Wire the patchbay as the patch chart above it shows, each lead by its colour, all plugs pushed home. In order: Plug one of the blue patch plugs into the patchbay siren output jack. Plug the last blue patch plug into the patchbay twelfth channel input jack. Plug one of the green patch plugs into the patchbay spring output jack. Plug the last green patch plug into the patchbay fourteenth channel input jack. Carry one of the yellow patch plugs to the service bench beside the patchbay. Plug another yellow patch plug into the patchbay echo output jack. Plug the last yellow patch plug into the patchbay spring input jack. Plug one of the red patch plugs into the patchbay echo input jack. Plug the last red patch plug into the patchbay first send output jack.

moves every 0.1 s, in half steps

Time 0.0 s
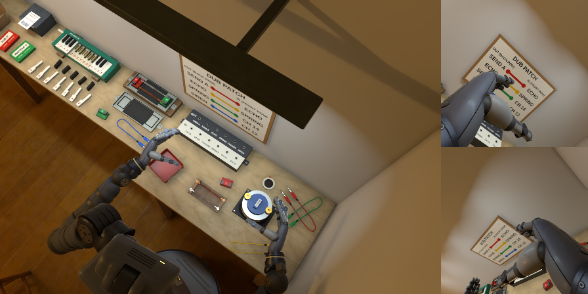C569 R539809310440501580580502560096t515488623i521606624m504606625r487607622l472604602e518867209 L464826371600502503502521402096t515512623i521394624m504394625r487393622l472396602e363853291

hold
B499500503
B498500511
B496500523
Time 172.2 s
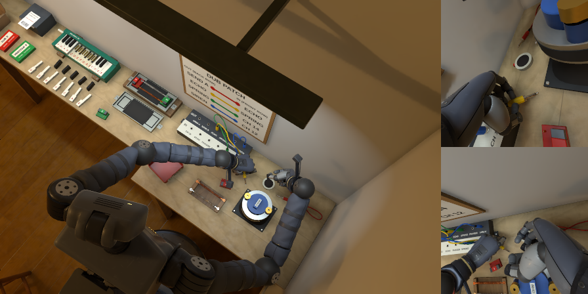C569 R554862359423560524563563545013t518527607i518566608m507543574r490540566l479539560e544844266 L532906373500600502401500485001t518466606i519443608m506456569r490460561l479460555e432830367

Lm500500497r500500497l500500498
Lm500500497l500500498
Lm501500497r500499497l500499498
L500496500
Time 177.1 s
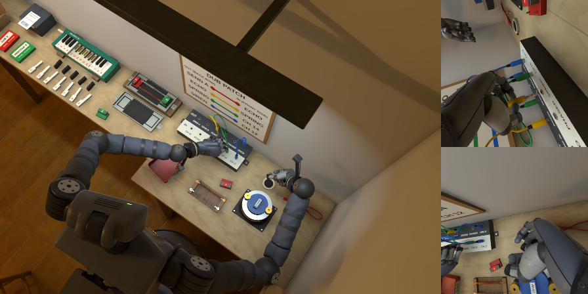C569 R554862359423560524563563545013t518527607i518566608m507543574r490540566l479539560e544844266 L503885404540546580411499545001t518465606i519443608m507455563r490458556l478458551e387838379

L498512500495500505500
L495508503
L493502505
L499502496
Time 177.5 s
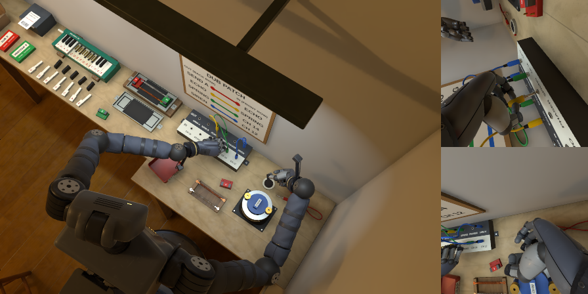C569 R554862359423560524563563545013t518527607i518566608m507543574r490540566l479539560e544844266 L503886404539547579411499545001t519465606i519443608m507455563r490457556l478458550e387837380

L508502489
L506502499
L498502512
L495504503
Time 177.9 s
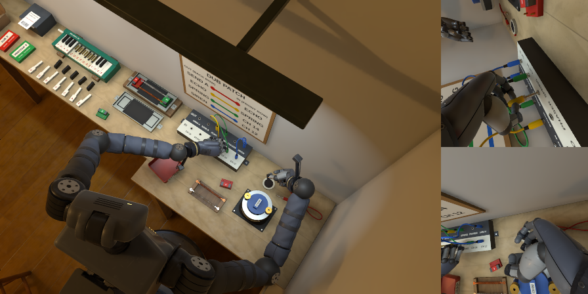C569 R554862359423560524563563545013t518527607i518566608m507543574r490540566l479539560e544844266 L503887405539547579411499545001t518465606i519443608m507455563r490457556l478458550e388837380

L496504489e498500500
L503504495
L506504509
L499504506
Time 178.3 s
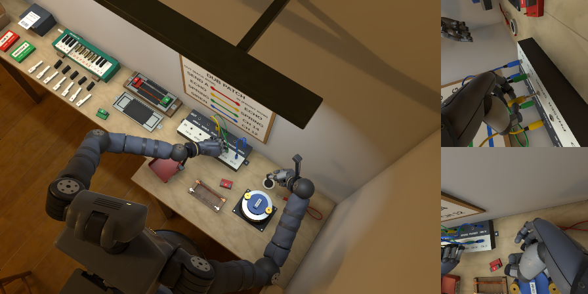C569 R554862359423560524563563545013t518527607i518566608m507543574r490540566l479539560e544844266 L504887404539547579411499545001t518465607i519443608m507455563r490457556l478458550e388836380

L489504496
L497506493
L510506500
L503508505
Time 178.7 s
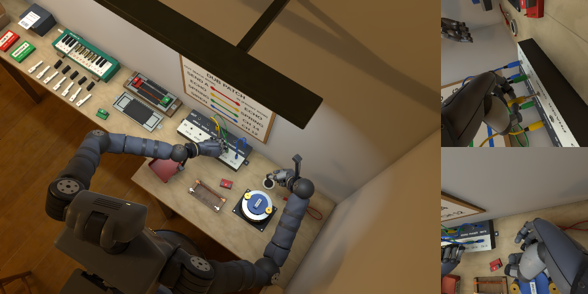C569 R554862358423560524563563545013t518527607i518566608m507543574r490540566l479539560e544844266 L504887404539547579411499545001t517465606i519443608m507455563r490457556l478458550e388837380

L489508506
L489510502
L500512498
hold
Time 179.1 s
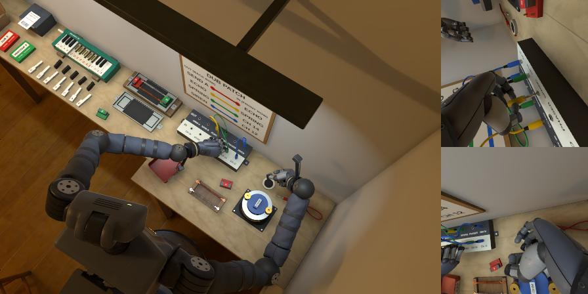C569 R554862358423560524563563545013t518527607i518566608m507543574r490540566l479539560e544844266 L504887404540547579411499545001t517465606i519443608m507455563r490457556l478458550e388837379

hold
L498512500
hold
hold
L498504500
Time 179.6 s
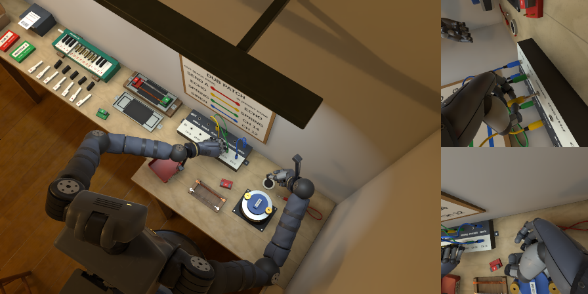C569 R554862358423560524563563545013t518527607i518566608m507543574r490540566l479539560e544844266 L504887404540547579411499545001t517465606i519443608m507455563r490457556l478458550e388837379

L498498500
L500490502
L500484500
hold
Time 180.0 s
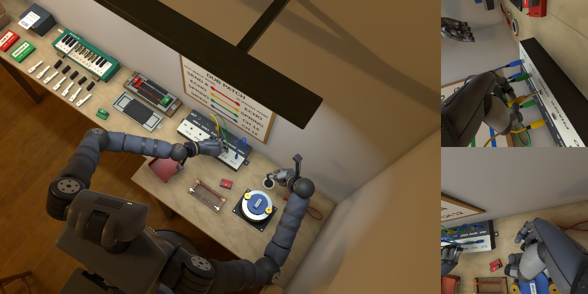C569 R554862359423560524563563545013t518527607i518566608m507543574r490540566l479539560e544844266 L503885404539547579411499545001t519465607i519443608m507455563r490457556l478458550e388836380

Lt502486492i503514492m500499499
L500498500t501491495i501510495r500499499
Lt501494496i502507496
hold
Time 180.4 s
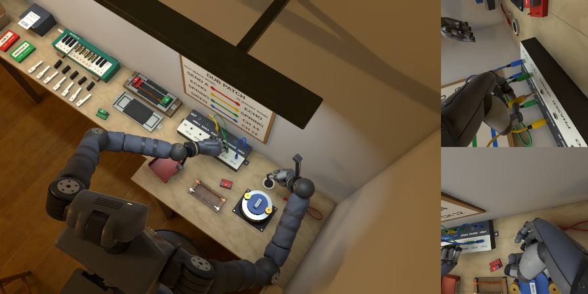C569 R554862359423560524563563545013t518527607i518566608m507543574r490540566l479539560e544844266 L503885404539547579411499545002t519465606i519443608m507454562r490456555l478458550e388835381

L500502500506500501500
L500504500516500503500
L500508500518500504500
L500510500
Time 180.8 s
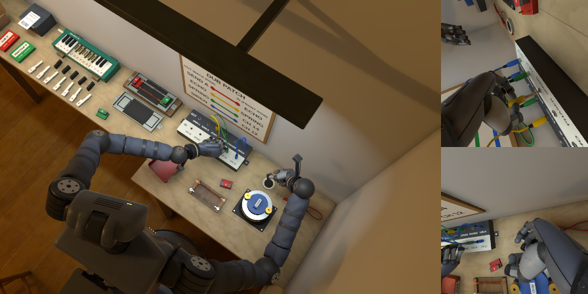C569 R554862359423560524563563545013t518527607i518566608m507543574r490540566l479539560e544844266 L503886404539540583411493545002t519466606i520443608m507454562r490456555l478458550e388837379

L499510504504500499500
L498508508t500492496i500508495
L497506504t501491495i501509494
L496506491t502489495i502511494
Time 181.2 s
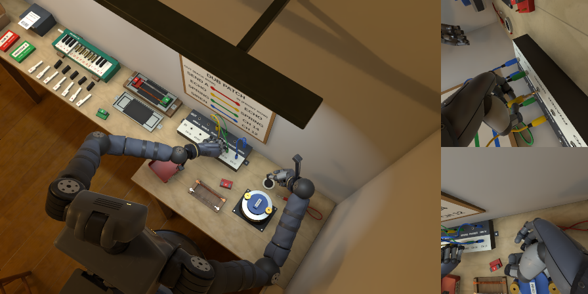C569 R554862359423560524563563545013t518527607i518566608m507543574r490540566l479539560e544844266 L503886405539539583411493545002t518466606i519444608m507454562r490456555l478458550e388838378

L500506490t502487494i503512493
L505508503t502486492i502514491
L502506509t503484491i503515490
L492506498
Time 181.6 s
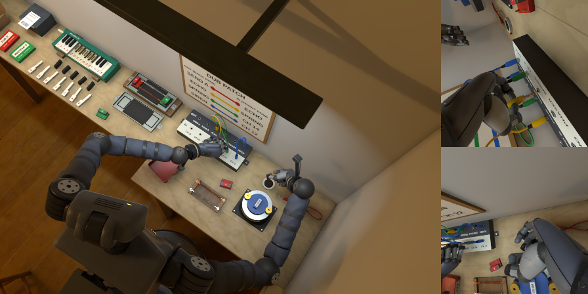C569 R554862359423560524563563545013t518527607i518566608m507543574r490540566l479539560e544844266 L504886405539539583411493545001t518465606i518444608m507454562r490456555l478458550e389839378

hold
L507508497
L508508502
L493508503
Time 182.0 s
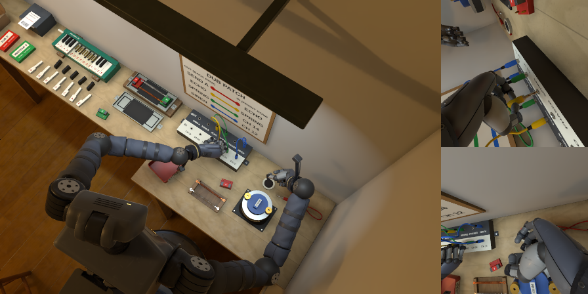C569 R554862359423560524563563545013t518527607i518566608m507543574r490540566l479539560e544844266 L504887404539539583411493545001t518465606i518444608m507454562r490456555l478458550e389839378

L489504502t502487493i503513491
L500506492t502486492i503514490
L505506495t502485492i504515490
L498506508i503515490
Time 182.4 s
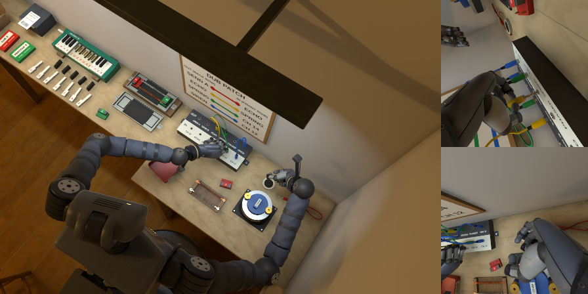C569 R554862359423560524563563545013t518527607i518566608m507543574r490540566l479539560e544844266 L504887404539539584411493545001t518465606i518444608m507454562r490456555l478458550e389840377

L496508511
L496510501
L497512493e502500500
Le503496505
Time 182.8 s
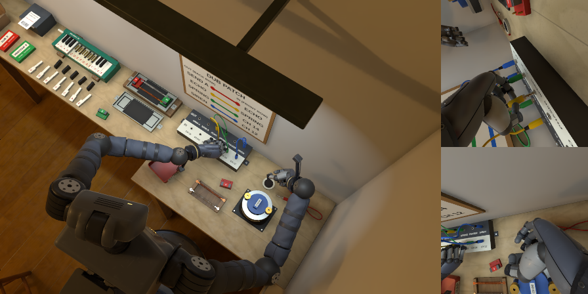C569 R554862359423560524563563545013t518527607i518566608m507543574r490540566l479539560e544844266 L504888404539539583411493545001t519465606i519443608m507454562r490456555l478458550e388840377

hold
Lt501487492i503514490
Lt501485491i503515489
L500500500498500502500t501487493i503513491
L500502500495500503500t501492496i502509494
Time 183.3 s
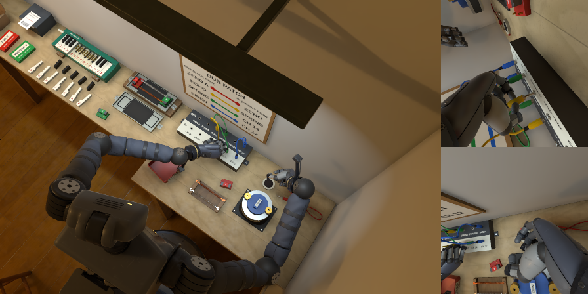C569 R554862359423560524563563545013t518527607i518566608m507543574r490540566l479539560e544844266 L504888404539540583411493545001t518465606i518444608m507454562r490456555l478458550e389839378

L500504500495500503500t500495498i501506496
L498508500495500503500
L498510500493500503500i502507496
L500510500493500503500t501494497i502508495
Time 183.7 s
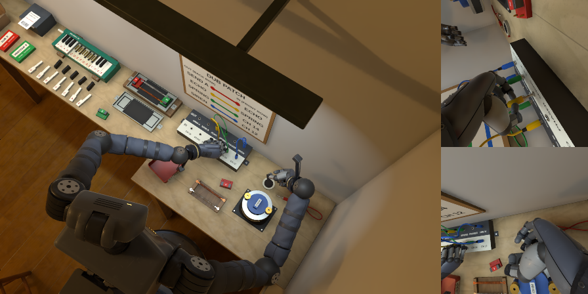C569 R554862359423560524563563545013t518527607i518566608m507543574r490540566l479539560e544844266 L504889404538543582411493545002t518465606i518443608m507454562r490456555l478458550e389837379

L500510502495500503500t502492496i502509494
L500510502t502491495i502511493
Lt501495498i501506497
Lt499500500i499500500
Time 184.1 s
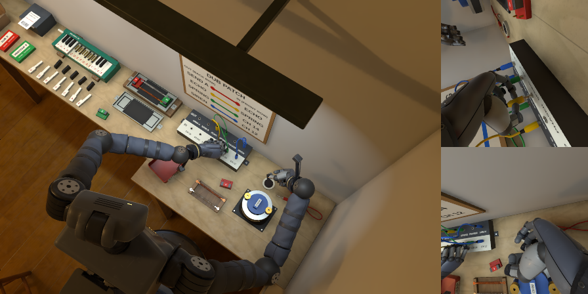C569 R554862359423560524563563545013t518527607i518566608m507543574r490540566l479539560e544844266 L504890404538546581411493545002t518466606i521443608m507454562r490456555l478458550e390837380

Lt499501500i498499500
Lt500503501i500497500
Lt500504500i499496500
Li499497500
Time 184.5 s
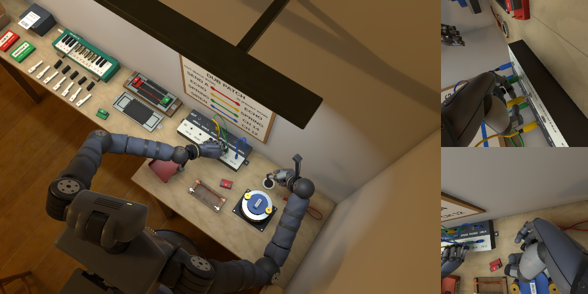C569 R554862359423560524563563545013t518527607i518566608m507543574r490540566l479539560e544844266 L503891404537546581411493545007t517469606i519440608m507454562r490456555l478458550e390837380

L500500500t500500499i499497500
Lt500499500
L502488502i499498500
L503472505i499498500
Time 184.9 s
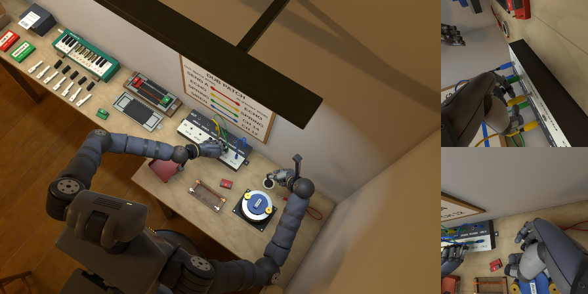C569 R554862359423560524563563545013t518527607i518566608m507543574r490540566l479539560e544844266 L503890404538546581411493545007t518469606i519439608m507454562r490456555l478458550e390837380

L503470507t500495500i500504500m499502512r500503511l501503509
L499484504i500505500
Li500505500
Lt500498500
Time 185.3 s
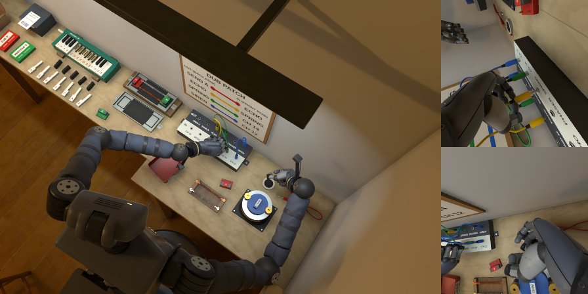C569 R554862359423560524563563545013t518527607i518566608m507543574r490540566l479539560e544844266 L504886405537546581411493545000t518465606i518442608m506457574r490459566l479461559e390834382

Lt500503500i500501499
L500500500t500499498i501505497m500500499r500500499l500500499
Lt500496497i501507496m501500497r500500497l501500497
hold
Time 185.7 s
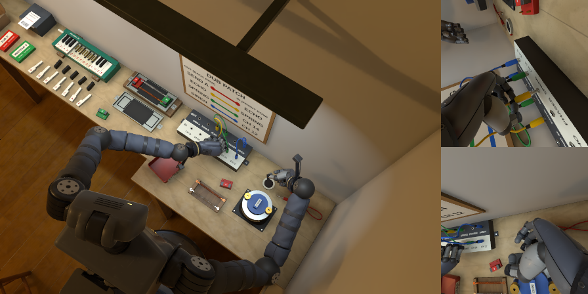C569 R554862359423560524563563545013t518527607i518566608m507543574r490540566l479539560e544844266 L504886405537546581411493545000t517464605i519444607m506457572r490459564l479461557e390834382

Li501505498m500500497r500500497l501499497
Lt501496499i501505498m500500497r500500497
L498504500m500500497l500500498
L498510500i501506498m500500497r500500497l500500498
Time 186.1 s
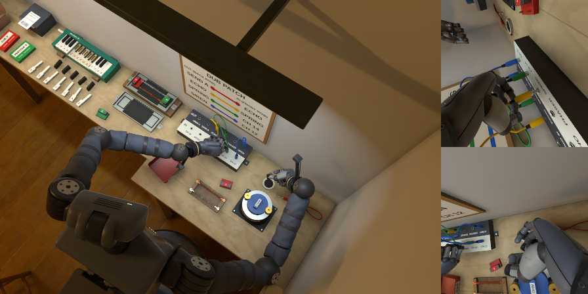C569 R554862359423560524563563545013t518527607i518566608m507543574r490540566l479539560e544844266 L504886405537546581411493545000t518464606i519444607m507457568r490459561l479460555e390834382

L498518500t500495498m500500497l500500498
L498524500t501494497i502507497m500500497r500499497l500499498
L498528502t501492496i501508495m500500497r500499497l500499498
L496532501t502491496i502510495m500499498
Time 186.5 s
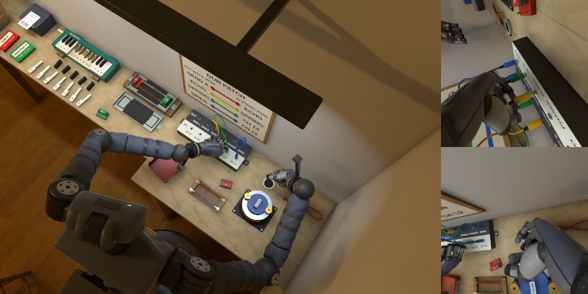C569 R554862358423560524563563545013t518527607i518566608m507543574r490540566l479539560e544844266 L504888405538545581411494545000t516464605i519445607m507457564r490459557l479460552e390836380

L496536501t502490495i502510494r500499498l500499499
L496534501t503488494i502511494m500499499
L494530501m500499499r499499499
Lr499499499
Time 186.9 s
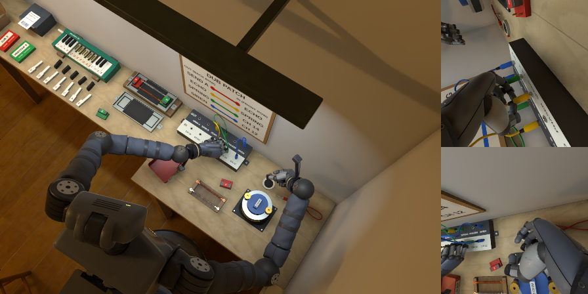C569 R554862358423560524563563545013t518527607i518566608m507543574r490540566l479539560e544844266 L504890405538545581411494545000t515464605i519445607m507455563r490458556l478459551e390838379

Ll500499500
hold
hold
L496532501
L496536501
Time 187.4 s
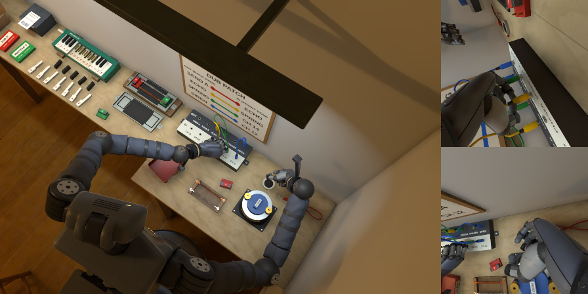C569 R554862358423560524563563545013t518527607i518566608m507543574r490540566l479539560e544844266 L504891405538545581411494545000t514464605i519445607m507455563r489457556l478458551e391838379

L496538501
L496534501t504491497i502509496
L496524501t502497499i501503499
L495514503t501501500i500499500
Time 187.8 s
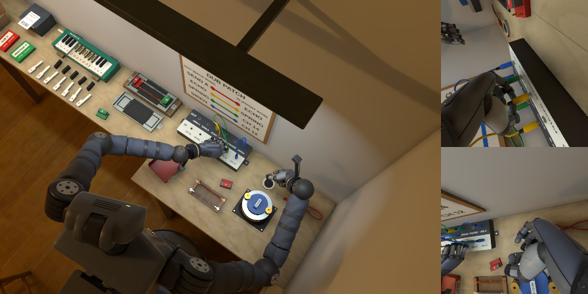C569 R554862358423560524563563545013t518527607i518566608m507543574r490540566l479539560e544844266 L504891405538545580411495545000t514464605i519444607m507455563r489457556l478458551e390838379

L495508503t500503500i499498499
L498502502t500504500i499498499
L498498498t500505500i499497499
L495494493t502506501i499491500m500501505r500502504l501502503
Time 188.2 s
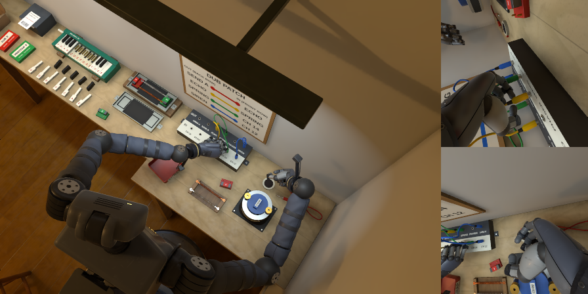C569 R554862359423560524563563545013t518527607i518566608m507543574r490540566l479539560e544844266 L503891405538546580411493545006t513468605i518440607m507455563r489457556l478458551e390837379

L491490482t503504501i499491500m500501506r500501504l500501503
L489486473t503502501m500500506r500502507l500501504
L485478464i500499501m500500506
L480470459m500500505r500500504l501502504
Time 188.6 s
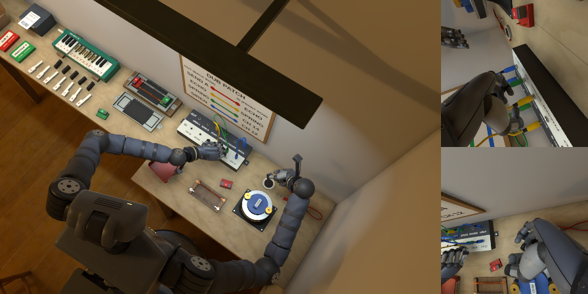C569 R554862359423560524563563545013t518527607i518566608m507543574r490540566l479539560e544844266 L501888399537546581411493545014t517472606i517432607m507456570r490460563l478459555e387837380

L481472462m500501504r500500502
L486478471i500501500r500500502l501501503
L493488484
Lr500500501
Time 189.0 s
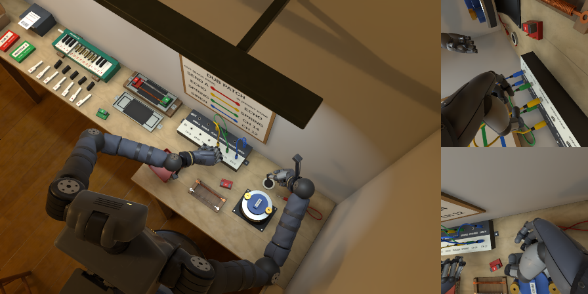C569 R554862359423560524563563545013t518527607i518566608m507543574r490540566l479539560e544844266 L498883393538546581411493545012t517472606i517433608m507457574r490460565l478461559e384836380

hold
hold
R500502498502498498500 L493488486e497490505
R505504497503496496500 L483474472
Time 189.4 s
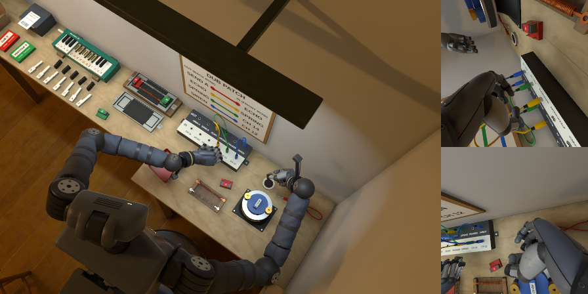C569 R554862359423560524563563545013t518527607i518566608m507543574r490540566l479539560e544844265 L498883393537546581411493545012t517472606i517433608m507457574r490460566l479461559e383835381

R509508496503494495500 L474462468498498502500
R512514492505490495500 L462460474497496505500
R514520491508486491500 L451460498494492511500
R518522489511484488500 L444464525491490514500
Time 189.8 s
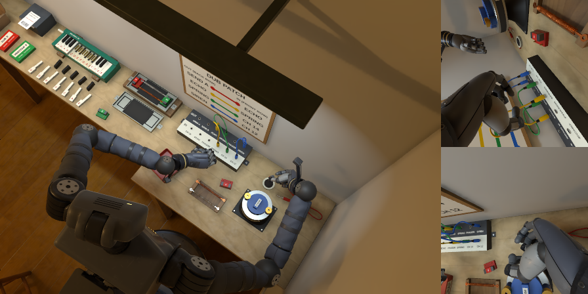C569 R557865357425562521562558553013t518527607i518566608m507543574r490540566l479539560e544844264 L490874388533549581410491543012t517472606i517433608m507457574r490460566l479461559e378830384

R523526486513482486500 L437466550488488520500
R526528485513480484500 L432468564485486523500
R526528485514480482500 L431470570483488525500
R526528485514480480500 L428472571481490523500e457416520
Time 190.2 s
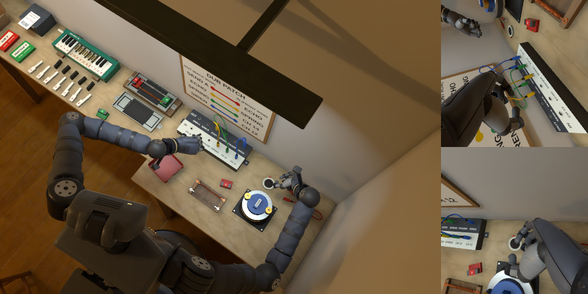C569 R562871354429569516559545567013t518527607i518566608m507543574r490540566l479539560e544844260 L475868400517561577409480536012t517472606i517433608m507457574r490460566l479461559e369815389

R526528485514480480500 L428470573477490522500
R524530484514480480500 L428470573474492519500
R524528484512482480500 L428470573471494514500
R524528482513482478500 L426472571469496510500
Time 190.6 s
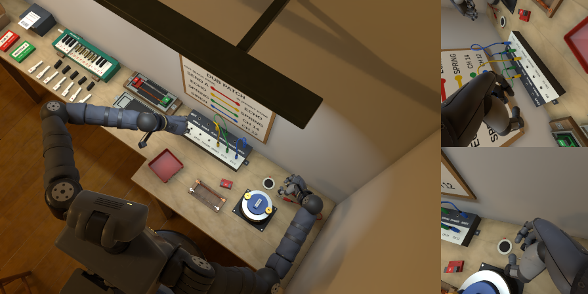C569 R568878351438577514554529579013t518527607i518566608m507543574r490540566l479539560e544845257 L459862415504576565410474535012t517472606i517433608m507457574r490460566l479461559e359799390

R524528482513482478500 L426470571469496502500
R524528484511482478500 L426470571466496495500
R523528486511482478500 L429472569467496489500
R521526486511482478500 L431474568469498483500
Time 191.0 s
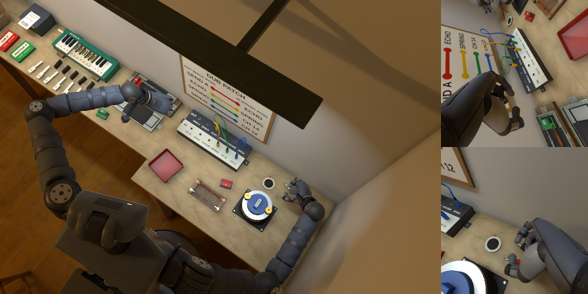C569 R573884347449585513546514588013t518527607i518566608m507543574r490540566l479539560e543846254 L443856430505588546409485538012t517472606i517433608m507457574r490460566l479461559e350794387

R519524486508484479500 L434478562472498478500
R519526488508488481500 L437478559475496472500
R516528491507490485500 L441480551480494469500
R510530492504492489500 L446482546484494470500
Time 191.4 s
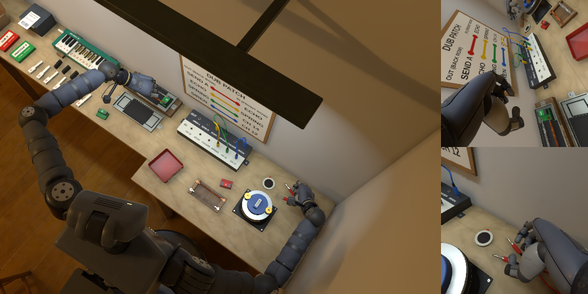C569 R578890345460591514538503592013t518527607i518566608m507543574r490540566l479539560e542847252 L430851442521593530407510536012t517472606i517433608m507457574r490460566l479461559e344798383

R505530495502496492500 L458486538489494473500e489510492
R503528496501498496500 L468490528492496480500
L483494515496498489500
R500504500
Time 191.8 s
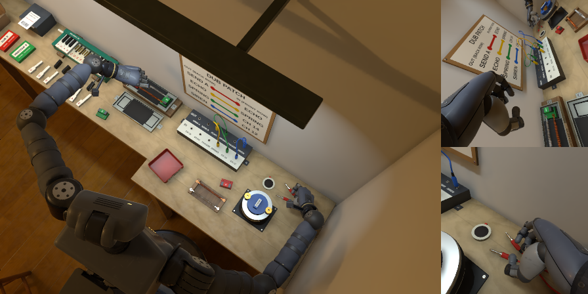C569 R579895344463592514536500593013t518527607i518566608m507543574r490540566l479539560e541848252 L423849448535591525409526532012t517472606i517433608m507457574r490460566l479461559e343800382

R500500500
hold
hold
hold
